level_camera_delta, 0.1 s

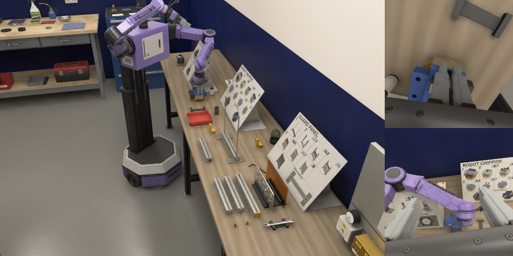R -49 578 2100, 79 57 23, 28 0 -96, 94. L 33 1052 2084, 0 100 0, -95 0 -32, 9. Base. Camera 1138, -1 54 84, 100 2 0

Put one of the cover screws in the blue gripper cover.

R500500499 L494501500500576500492 B500500500
